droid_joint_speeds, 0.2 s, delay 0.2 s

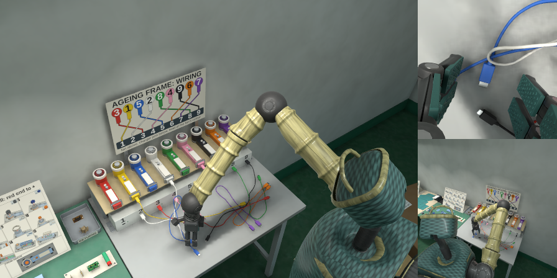R joints 116 5 43 107 110 43 43, 634 86 50, 1 0 -100, 62 -78 1, 66. Torso joints 668. Camera -10 711 1464, 49 -54 -68, -73 -69 2

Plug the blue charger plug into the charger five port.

[0.01, 0.01, -0.04, 0.08, -0.06, -0.06, 0.07, 0.74, 0.000]
